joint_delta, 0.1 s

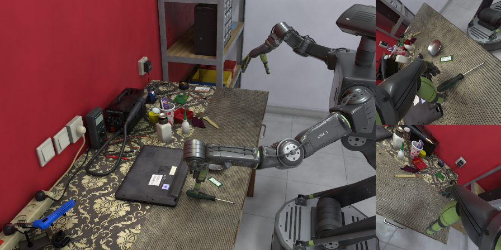R joints 78 56 -50 125 68 -101 58, 439 -225 219, 0 0 -100, 100 0 0, 96, tips 15 -12 123, 21 106 124, 4 106 125, -13 107 122, -28 104 102. L joints 66 45 -27 38 77 -105 -106, 537 465 61, 12 8 -99, -1 100 8, 60, tips 15 -9 125, 21 -84 125, 4 -84 125, -12 -85 122, -28 -88 109. Torso joints 292. Camera 285 1382 880, 26 -82 -52, -96 -29 -2

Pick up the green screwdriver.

L481504507516504511506491t500494500i500504500m500503500r500504500l500505500
